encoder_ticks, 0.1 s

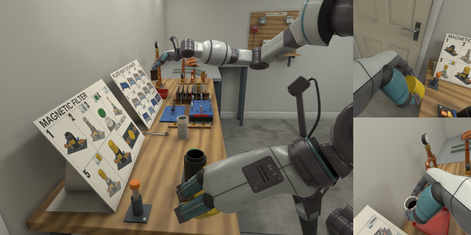R joints 10 60 27 97 15 -59 121, 641 -860 212, 81 -12 -58, -16 -99 0, 23, tips 22 28 153, 22 87 154, 9 56 78. L joints 129 65 -125 106 63 -18 86, 772 266 179, 12 -63 -77, -98 -18 0, 50, tips 22 -22 153, 31 -92 154, 6 -94 154. Torso joints 465. Base. Camera 900 554 457, -25 -89 -39, -96 28 -3
2162,2736,2353,3155,2222,1376,3424,23,22,28,153,22,87,154,9,56,78,3516,2787,628,3259,2763,1848,3027,50,22,-22,153,31,-92,154,6,-94,154,465,0,0,2048

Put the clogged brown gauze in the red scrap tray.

2179,2718,2328,3085,2177,1420,3448,8,22,38,151,23,78,153,9,56,78,3518,2788,627,3259,2765,1848,3026,35,23,-40,150,30,-82,152,7,-87,152,464,0,0,2048
